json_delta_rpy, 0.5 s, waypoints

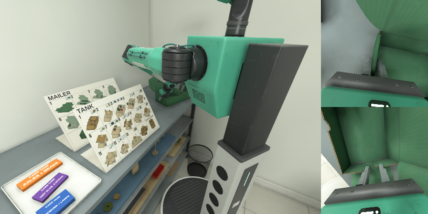R 684 -199 80, 15 15 -98, 94 28 18, 29. L 629 29 40, 51 13 -85, 27 -96 1, 17. Base. Camera -410 548 547, 80 -40 -45, -43 -90 3

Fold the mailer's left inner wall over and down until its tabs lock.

{"right": {"position": {"x": -1.2, "y": 0.1, "z": -14.3}, "rotation": {"roll": -0.1, "pitch": 0.8, "yaw": -0.3}, "grip": 0.30}, "left": {"position": {"x": 3.9, "y": -0.7, "z": -6.3}, "rotation": {"roll": 0.9, "pitch": -0.2, "yaw": 0.9}, "grip": 0.09}}
